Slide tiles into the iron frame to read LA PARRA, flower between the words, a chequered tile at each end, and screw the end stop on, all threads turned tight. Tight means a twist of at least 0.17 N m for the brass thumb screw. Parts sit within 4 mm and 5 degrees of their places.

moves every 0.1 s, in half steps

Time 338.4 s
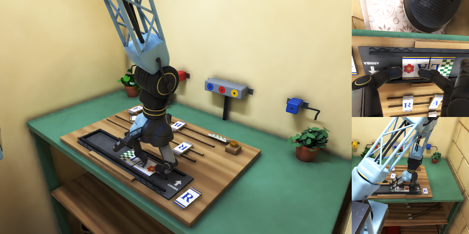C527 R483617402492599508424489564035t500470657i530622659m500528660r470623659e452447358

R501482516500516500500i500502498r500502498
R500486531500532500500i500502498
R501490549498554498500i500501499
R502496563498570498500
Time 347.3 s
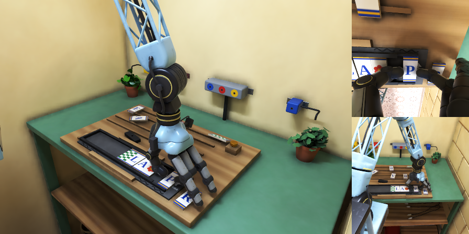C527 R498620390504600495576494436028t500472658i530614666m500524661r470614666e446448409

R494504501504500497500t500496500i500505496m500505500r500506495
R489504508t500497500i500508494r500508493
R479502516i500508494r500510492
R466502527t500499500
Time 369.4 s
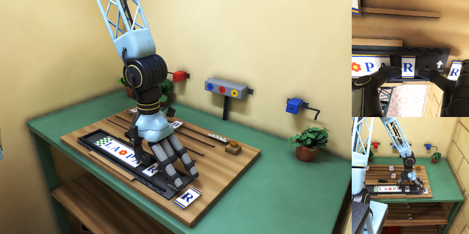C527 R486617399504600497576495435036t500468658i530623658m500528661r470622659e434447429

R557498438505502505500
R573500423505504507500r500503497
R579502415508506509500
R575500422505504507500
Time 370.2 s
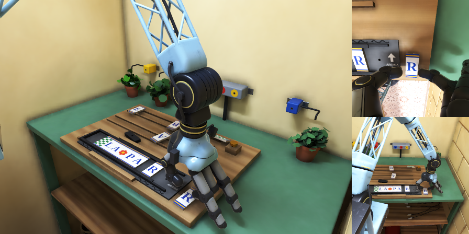C527 R509616374496600503573505432035t500470658i530625657m500528661r470622659e454458416

hold
hold
hold
R500510500
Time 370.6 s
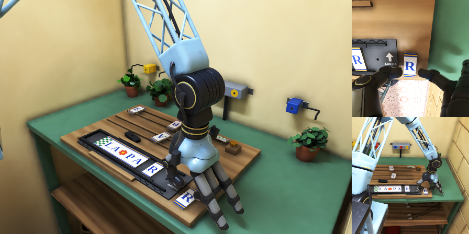C527 R509616374496600503573505432035t500470658i530625657m500528661r470622659e455458415

R500518502
R500522502
R500520500t500502500m500498500r500503498
R500516500i500499501m500497499r500502498
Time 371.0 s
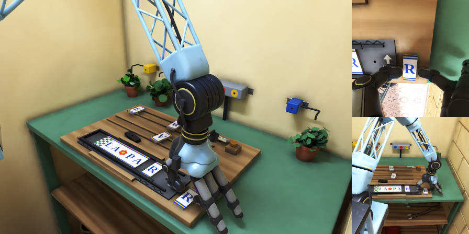C527 R509620374496600503573505432034t500470658i530625657m500527660r470623659e457460415

R500512500t500503499i500493506m500495498r500498502
Rt500500499i500501500m500499500r500501499
Rt500501500m500501500
Rm500502501
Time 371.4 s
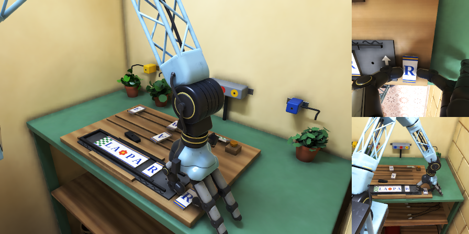C527 R509622374496600503573505432030t500472657i530623658m500525660r470623658e458461414

Rt500502500m500497500
Rt500505500m500495500
Rt500505500m500495500
Rt500501500m500499500
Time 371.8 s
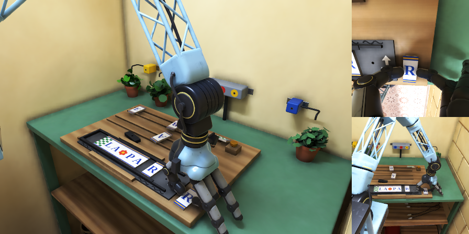C527 R509622374496600503573505432027t500473658i530625657m500524661r470624657e458461414

Rt500502499i500496503m500496498r500497503
Rt500502498i500493506m500495497r500493506
Rt500504498i500492506m500494498r500493506
Ri500492506r500492506
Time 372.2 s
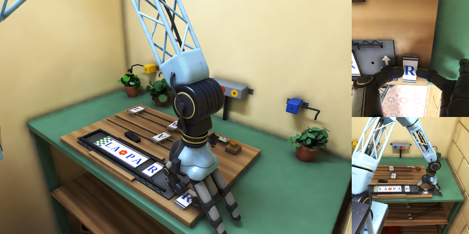C527 R509622374496600503573505432027t500473658i530618662m500523660r470619662e458461414

Ri500492506r500492506
Ri500492505r500492506
Ri500492505r500492505
R500500500t500503498i500492505m500495498r500496503
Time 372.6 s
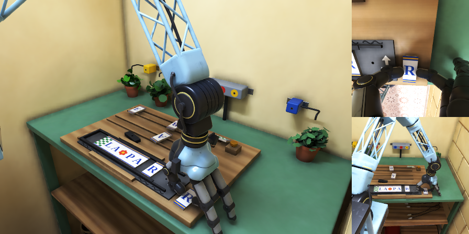C527 R509622374496600503573505432027t500473658i530608669m500523660r470609669e458461414

R500496500i500495503m500496498
R500492500i500499501
R500486500i500502499m500497499r500504497
R497482505i500504498r500506496
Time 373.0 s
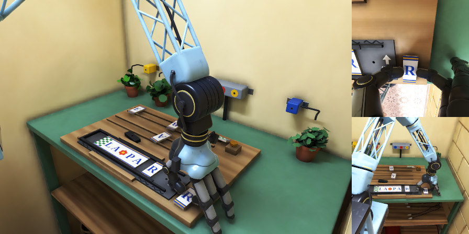C527 R509620374496600503573505432027t500473658i530605671m500523660r470609670e457460414

R492482512500498498500t500502499i500504498
R483482526497498496500i500504498
R469480541495496495500i500503498r500503497
R462482554495494495500
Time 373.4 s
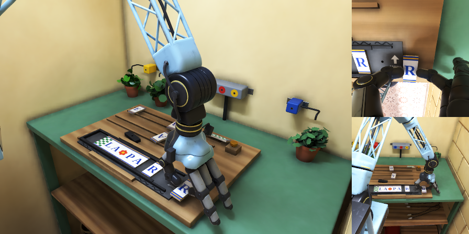C527 R506617378498600502574503433027t500473658i530610668m500523661r470614666e451456417

R458488557495494495500i500502499r500502498e450474538
R464496548495496495500r500497502e460484534
R476500533i500501499e472490524
R487500519i500502499e486496511
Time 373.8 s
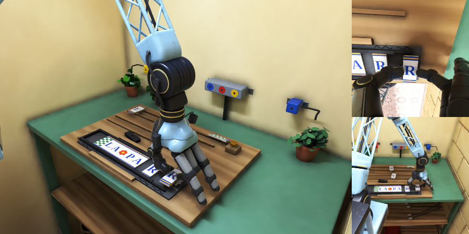C527 R499615388502600498576498435027t500473658i530612667m500523661r470613666e443451424

R495500507e493498505
R498500502500498500500e498500502
Ri500503498
R500500500500500500500
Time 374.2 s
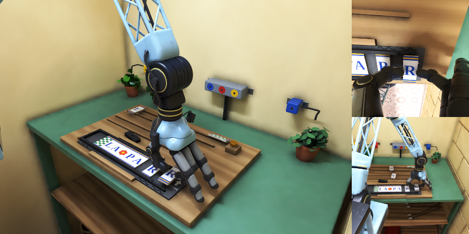C527 R498615389502600498577498436027t500473658i530615665m500523661r470612667e442451424

R500504500504500497500
R498512500509500492500i500502498r500501499
R498514498509500492500
R500512498r500502499
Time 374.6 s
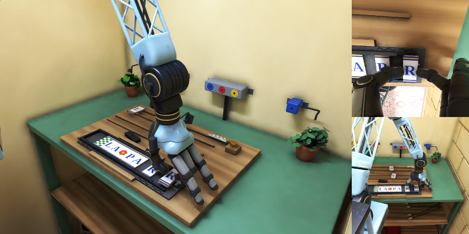C527 R498617389506600502576497436027t500473658i530615665m500523661r470613666e444450418

R498510500i500504497
R498506498502500500500i500505496
R497506494500500500500t500501500i500502498m500498499
R498506498494500503500t500501500i500498502m500499500r500499500
